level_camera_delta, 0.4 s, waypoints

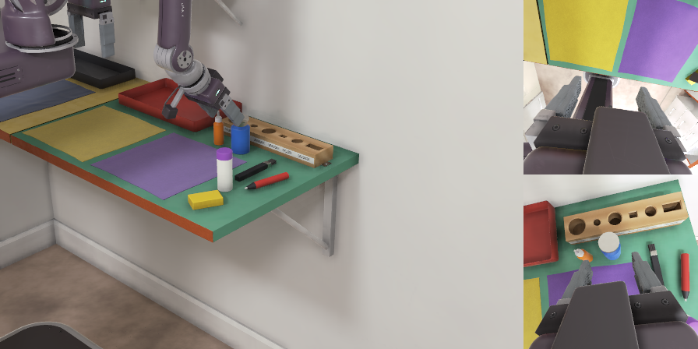R -81 659 1645, 43 77 48, 74 0 -67, 68. L -371 513 1681, 0 100 0, 75 0 -66, 94. Base. Camera 767, 0 44 90, 100 0 0

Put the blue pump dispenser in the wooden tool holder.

R532555535500499501500 L500500500500500500500 B500500500
